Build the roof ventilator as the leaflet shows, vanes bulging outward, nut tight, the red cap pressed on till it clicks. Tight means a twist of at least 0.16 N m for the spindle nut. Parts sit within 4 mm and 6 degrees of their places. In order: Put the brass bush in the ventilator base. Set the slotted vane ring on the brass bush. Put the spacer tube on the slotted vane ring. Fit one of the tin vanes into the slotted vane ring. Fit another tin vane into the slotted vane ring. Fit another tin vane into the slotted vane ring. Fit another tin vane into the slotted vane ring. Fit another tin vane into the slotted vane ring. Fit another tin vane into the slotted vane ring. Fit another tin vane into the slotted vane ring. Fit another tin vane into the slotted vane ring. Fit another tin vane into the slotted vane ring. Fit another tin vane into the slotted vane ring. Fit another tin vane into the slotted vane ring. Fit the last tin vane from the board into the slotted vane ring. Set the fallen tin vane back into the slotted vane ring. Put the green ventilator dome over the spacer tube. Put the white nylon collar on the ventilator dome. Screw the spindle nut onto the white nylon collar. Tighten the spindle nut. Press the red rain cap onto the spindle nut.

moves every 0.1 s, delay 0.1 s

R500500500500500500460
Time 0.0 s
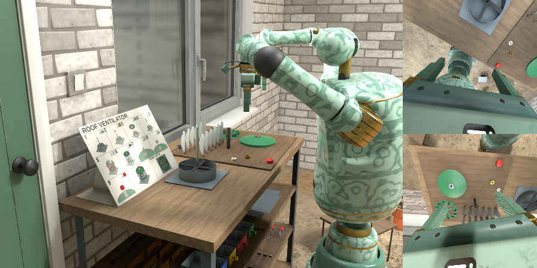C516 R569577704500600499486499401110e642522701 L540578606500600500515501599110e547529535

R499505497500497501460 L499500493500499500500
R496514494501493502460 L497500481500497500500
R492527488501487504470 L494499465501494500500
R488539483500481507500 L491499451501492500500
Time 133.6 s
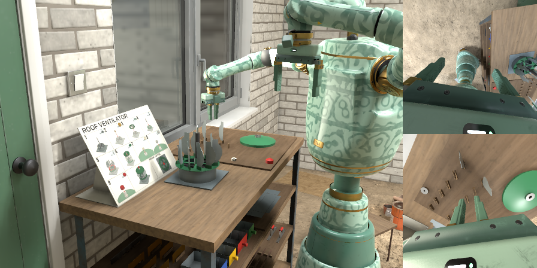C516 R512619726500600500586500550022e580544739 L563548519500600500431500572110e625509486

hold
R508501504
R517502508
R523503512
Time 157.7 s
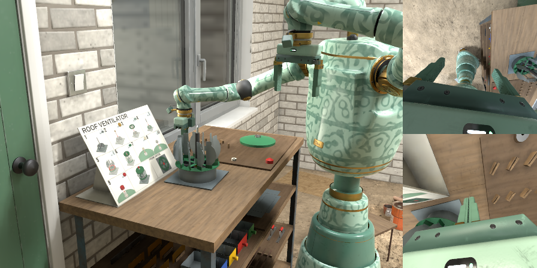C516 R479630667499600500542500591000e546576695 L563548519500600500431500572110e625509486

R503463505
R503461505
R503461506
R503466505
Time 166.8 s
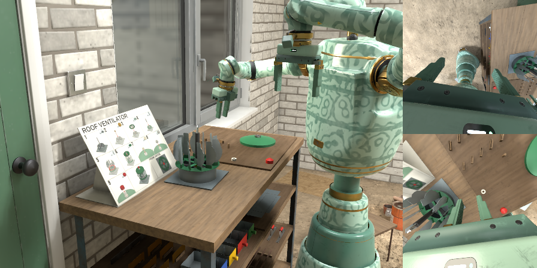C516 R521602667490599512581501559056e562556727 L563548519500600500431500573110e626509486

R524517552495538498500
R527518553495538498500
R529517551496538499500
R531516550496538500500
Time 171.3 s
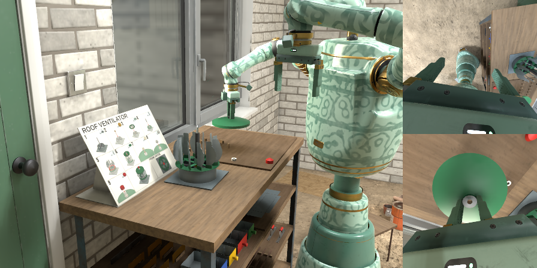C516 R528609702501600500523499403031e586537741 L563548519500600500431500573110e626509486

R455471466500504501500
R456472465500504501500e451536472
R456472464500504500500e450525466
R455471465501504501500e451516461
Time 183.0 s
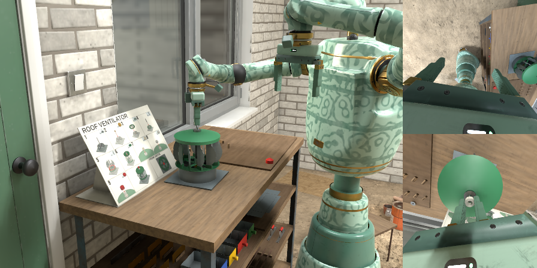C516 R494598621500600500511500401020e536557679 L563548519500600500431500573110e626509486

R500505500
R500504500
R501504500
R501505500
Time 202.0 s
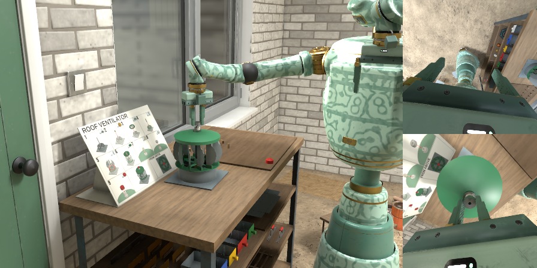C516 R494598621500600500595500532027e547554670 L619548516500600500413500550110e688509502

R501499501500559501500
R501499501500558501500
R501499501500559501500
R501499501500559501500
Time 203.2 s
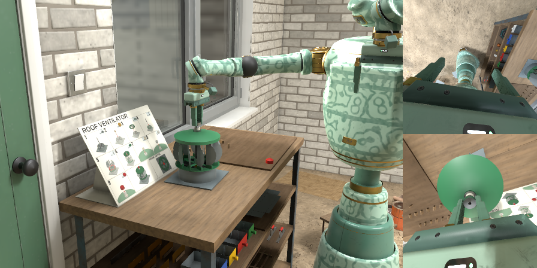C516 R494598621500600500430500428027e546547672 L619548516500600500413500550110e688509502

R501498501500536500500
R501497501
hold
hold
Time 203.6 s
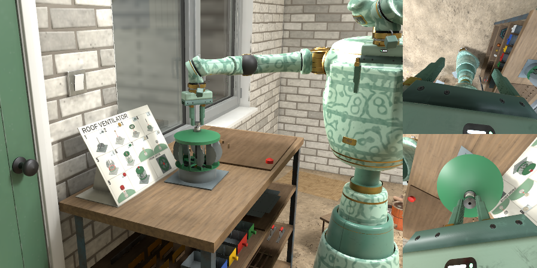C516 R494598621500600500407500463027e546546672 L619548516500600500413500550110e688509502

R501498500500475500511
R501499500500451500500
R501500500500439500500
R500500500501438500500
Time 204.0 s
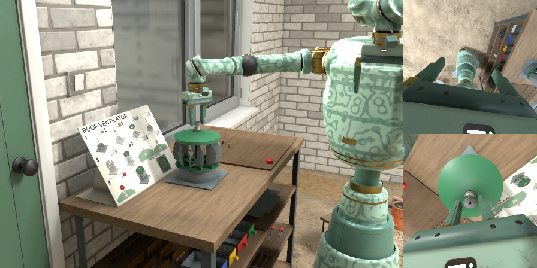C516 R494598621500600500432500427038e546548672 L619548516500600500414500550110e688509502

R500500500501439499500
R501500500500439499500e500503498
R501500500500438499500
R501499501500438500500
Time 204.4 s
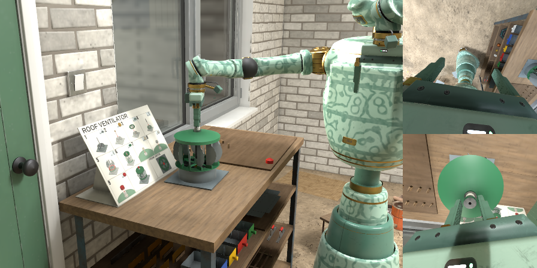C516 R494598621500600500515500401038e546550671 L619548516500600500413500550110e688509502

R501500500500439499500
R500499501500439499500
R500500500500439500500
R500500500500439500500
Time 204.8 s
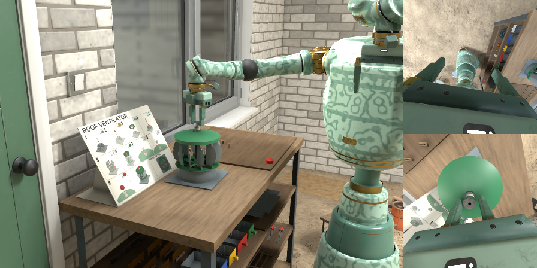C516 R494598621501600500580500440038e546552671 L619548516500600500413500550110e688509502

R501500500501438500500
R501500500500439499500
R500499500500439499500
R500499501500438500500
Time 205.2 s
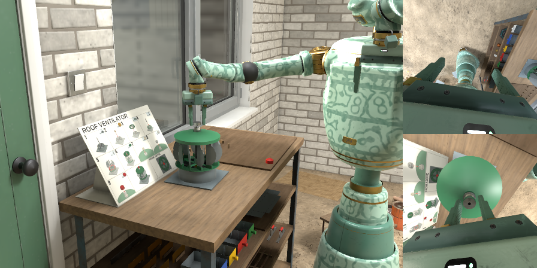C516 R494598621501600500594499534038e547555669 L619548516500600500413500550110e688509502

R501499500500438500500
R500500500500438500500
R500500500500438499500
R501500500500439500500
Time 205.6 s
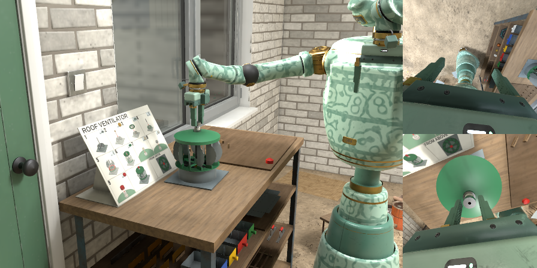C516 R494598621500600500532500595038e547557668 L619548516500600500413500550110e688509502

R501499500500439500500
R500500501500439500500
R500499500500439499500
R500500500500446499483
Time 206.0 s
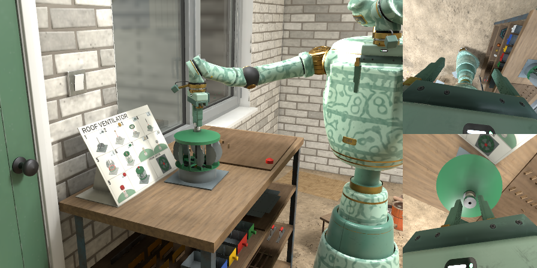C516 R494598621500600500456500590038e548559667 L619548516500600500413500550110e688509502

R501500500500487500500
R501500500500533501500
R501500500500558501500
R501500501500562501500
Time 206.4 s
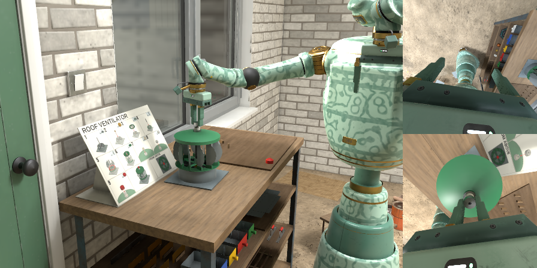C516 R494598621500600500447500585025e548559667 L619548516500600500413500550110e688509502

R501500501500562501500
R501500501500562501500
R501500500500561500500
R501500500500561500500
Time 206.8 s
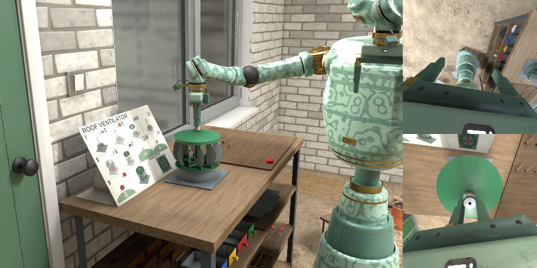C516 R494598621500600500533500594025e547557668 L619548516500600500413500550110e688509502

R501500500500562501500
R501500501500562501500
R501500501500561501500
R501500501500562501500
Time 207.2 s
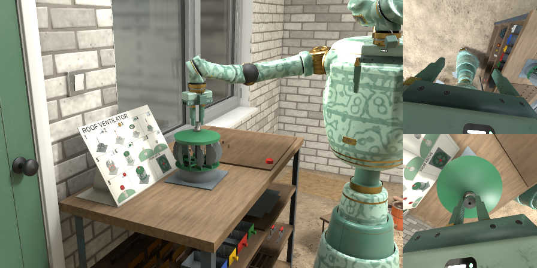C516 R494598621500600500590500544025e547555669 L619548516500600500413500550110e688509502

R501500501500561500500
R501500501500562500500
R501500501500561501500
R501500501500561501500
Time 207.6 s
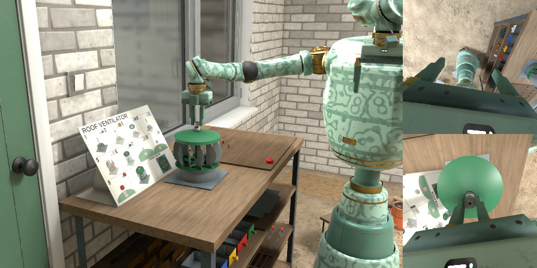C516 R494598621500600500585500448025e546552670 L619548516500600500413500550110e688509502

R501500501500562501500
R501500501500562501500
R501500501500562501500
R501500501500561500500e499490502
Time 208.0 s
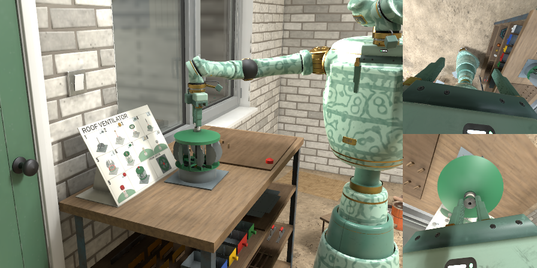C516 R494598621500600500513500401025e546550671 L619548516500600500413500550110e688509502

R501500501500561500500
R501500501500561501500
R501500501500562501500
R501500501500558501500
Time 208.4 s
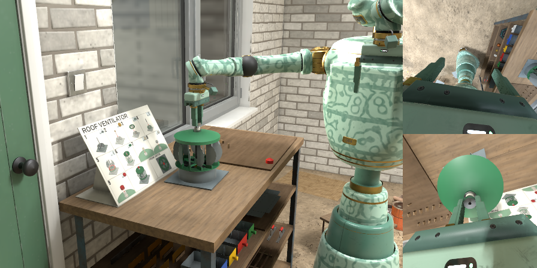C516 R494598621500600500440500420025e546547672 L619548516500600500413500550110e688509502

R501500501500537500500
hold
hold
R501500501500500500500
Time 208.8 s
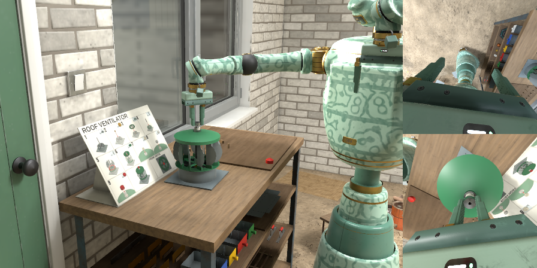C516 R494598621500600500407500463025e546545672 L619548516500600500413500550110e688509502

hold
hold
R501499501500500500500
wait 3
R500499500500474500512
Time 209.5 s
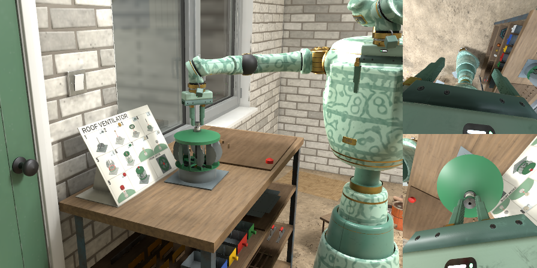C516 R494598621500600500407500464025e546545672 L619548516500600500413500550110e688509502

R500500500500449500500
R500500500500438500500
R501500501501438499500
R501499500500439499500
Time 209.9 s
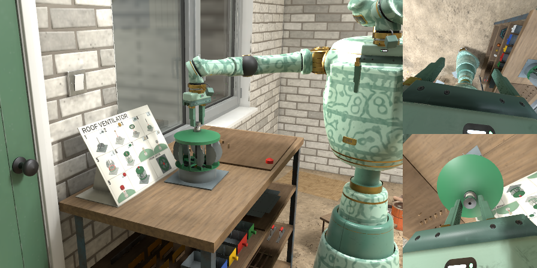C516 R494598621500600500450500413037e546548672 L619548516500600500414500550110e688509502

R500500500500439499500
R500500500500439500500
R501500500500439500500
R500499501500438500500
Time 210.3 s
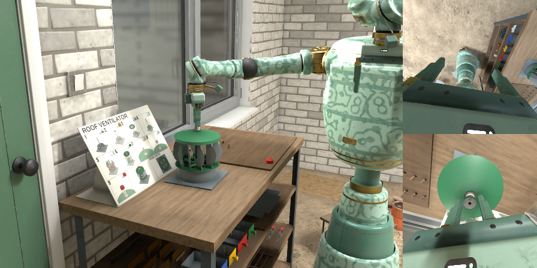C516 R494599621500600500536500407037e546551671 L619548516500600500413500550110e688509502

R500499501500439499500
R501500500501438499500
R501500500501439500500
R501500500500439500500
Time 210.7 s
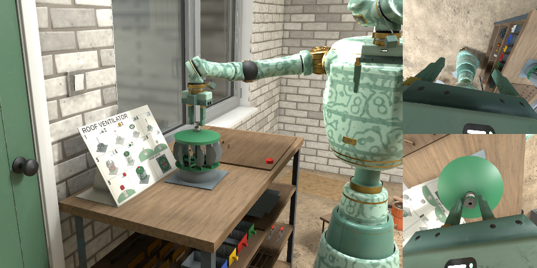C516 R494598621500600500595500469037e547553670 L619548516500600500413500550110e688509502

R500499500500438500500
R500499500500439499500
R500500500500438499500
R500500500500439500500
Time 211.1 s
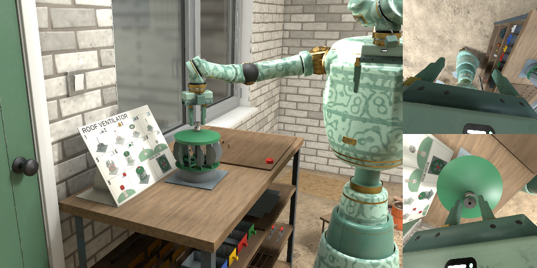C516 R494598621501600500584500554037e547556669 L619548516500600500413500550110e688509502

R501500500500438500500
R501499500500438500500
R500499501500439500500
R500500501500439499500
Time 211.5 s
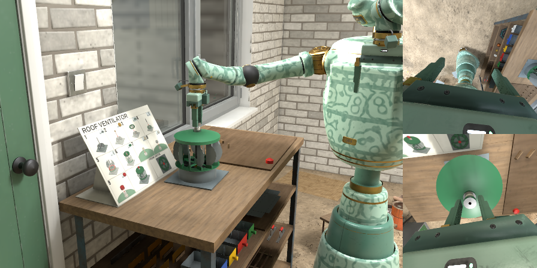C516 R494598621500600500510500600037e548558668 L619548516500600500413500550110e688509502

R501500500500439499500
R501499500500439500500
R500499500500446500484
R500500500500488500500
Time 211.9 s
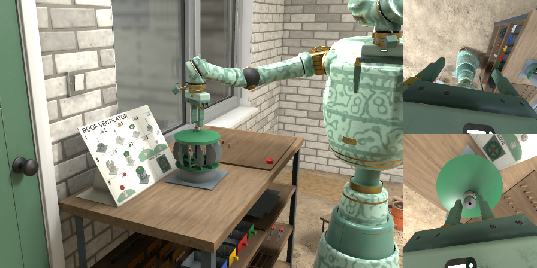C516 R494598621500600500430500571036e548560666 L619548516500600500413500550110e688509502

R501500500500533500500
R500500500500557501500
R500500500500562501493
R500500500500562501504
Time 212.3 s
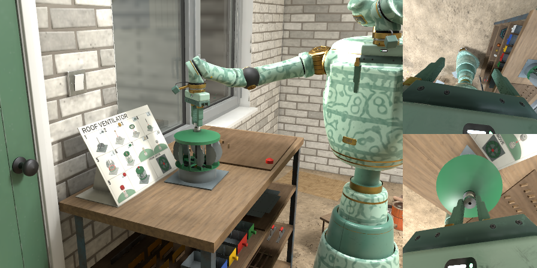C516 R494598621500600500467500594027e548559667 L619548516500600500414500550110e688509502

R500500500500562501500
R500500500500561501500
R500500500500562501500
R500500500500562501500
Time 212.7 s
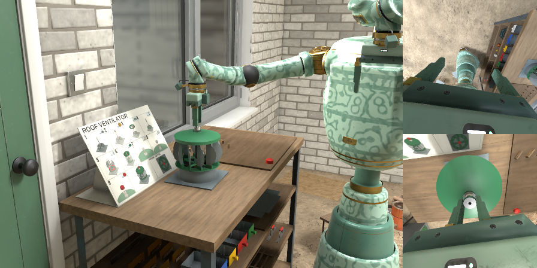C516 R494598621500600500552500585027e547557668 L619548516500600500413500550110e688509502

R500500500500562501500
R500500500500562501500
R500500500500562501500
R500500500499561501500e498492505
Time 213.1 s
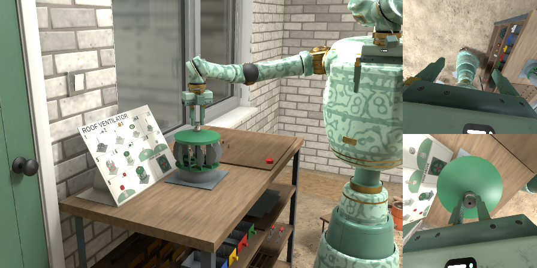C516 R494598621500600501599500512027e547554669 L619548516500600500413500550110e688509502

R500500500499561501500
R500500501500562501500
R500500500500561501500
R500500500500561501500
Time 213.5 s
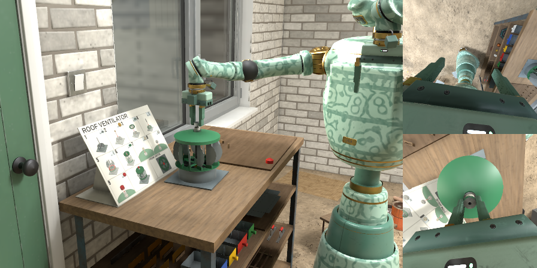C516 R494598621500600500579500439027e546552670 L619548516500600500413500550110e688509502

R500500500500562501500
R500500500500562501500
R500500501500562501500
R500500501500562501500
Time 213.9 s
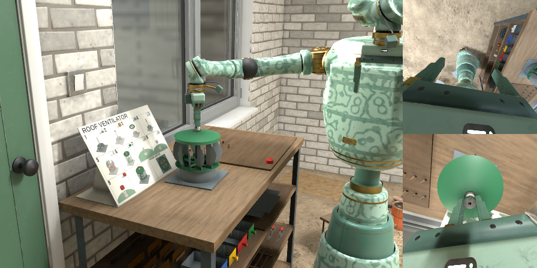C516 R494598621500600500502500400027e546550671 L619548516500600500413500550110e688509502

R500500500500561501500
R500500500500562501500
R500500500500557501500
R500500500500536501500
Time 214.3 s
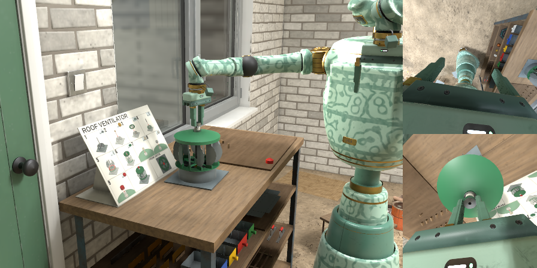C516 R494598621500600500424500436027e546547671 L619548516500600500413500550110e688509502

R500500500500514500500
R500500500500503500500
hold
hold
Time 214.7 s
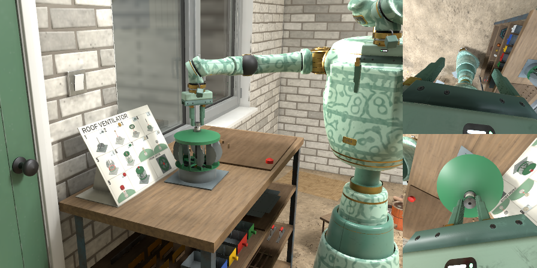C516 R494598621500600500407500464027e546546671 L619548516500600500413500550110e688509502

R500500500500475500510
R500500500500450500500
R500500501500439500500
R501500501500439499500
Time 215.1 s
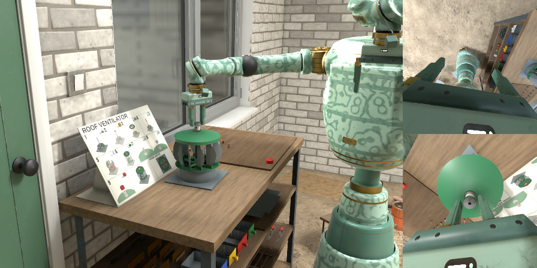C516 R494599621500600500432500427037e546548672 L619548516500600500413500550110e688509502

R501500501500438499500
R500500500500438499500
R500500500500438500500
R501500500500439500500
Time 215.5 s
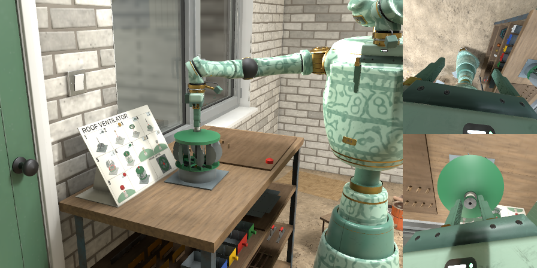C516 R494599621500600500514500401037e546551671 L619548516500600500413500550110e688509502

R501499500500438500500
R500499500501438499500
R500499501501439499500
R501500500500439499500
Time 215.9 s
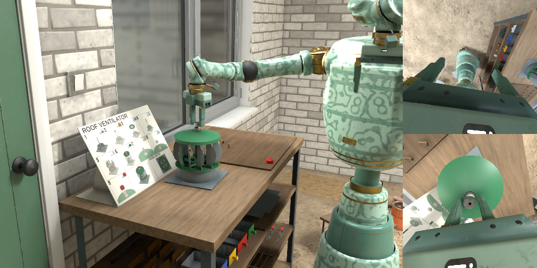C516 R494598621500600500580500440037e546553670 L619548516500600500413500550110e688509502

R501500500500439500500
R500500500500438500500e501502499
R500500500500439500500
R500499500500438499500
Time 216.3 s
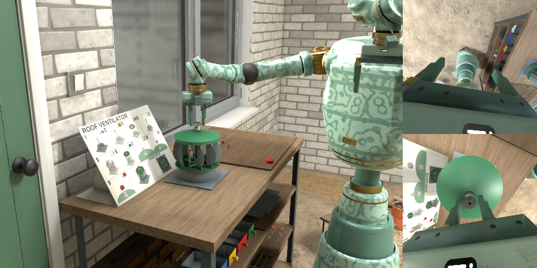C516 R494599621500600500594500535037e547555669 L619548516500600500413500550110e688508502

R501500501500439499500
R501499501500438500500
R501500500500438500500
R500499500500439500500
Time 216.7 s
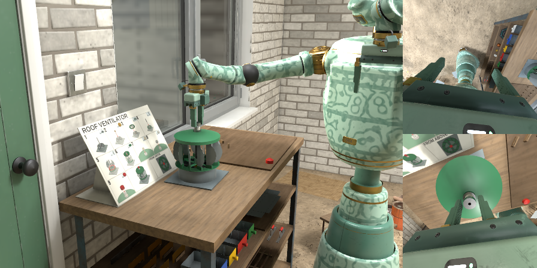C516 R494599621500600500542500591037e547557669 L619548516500600500413500550110e688509502

R500500500500439499500
R500500500500439499500
R500500500500439500500
R501499500500447500484
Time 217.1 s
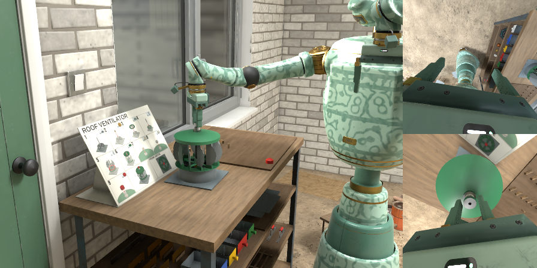C516 R494599621500600500446500584037e548559667 L619548516500600500413500550110e688508502

R501499500500488500500
R500500500500532500500
R501500500500557501500
R501500500500562501500
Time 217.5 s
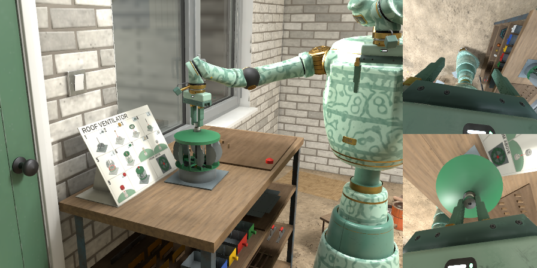C516 R494599621500600500447500585025e548559667 L619548516500600500413500550110e688508502

R501500500500563501495
R501500500500562501500
R501500500500561501500
R501500500500561501500
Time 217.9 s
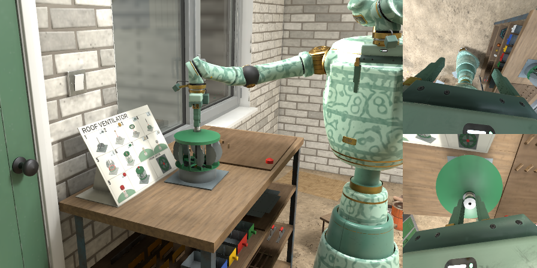C516 R494599621500600500533500594025e547557668 L619548516500600500413500550110e688508502

R501500500500561501500
R501500500500561501500
R500500500500562500500
R500500500500562500500
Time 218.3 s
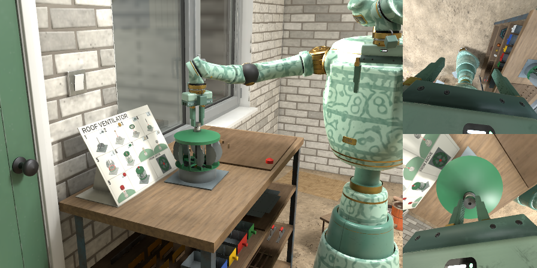C516 R494599621500600501594500534025e547555669 L619548516500600500413500550110e688508502

R500500500500561501500
R500500500500562501500
R500500500500561501500
R500500500500561501500
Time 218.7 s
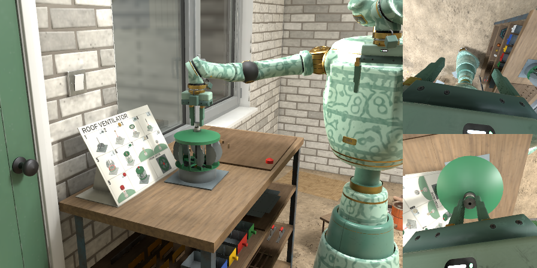C516 R494599621501600500585500448025e547552670 L619548516500600500413500550110e688509502

R500500500500561502500
R500500500500562502500
R500500500500562501500
R500500500500562501500
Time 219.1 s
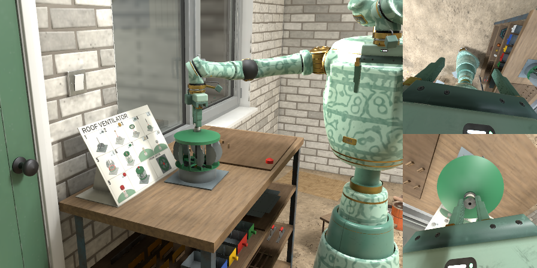C516 R494599621500600500513500401025e546550671 L619548516500600500413500550110e688508502

R500500500500562501500
R500500501500561501500
R500500501500561501500e499490503
R500500500500558501500
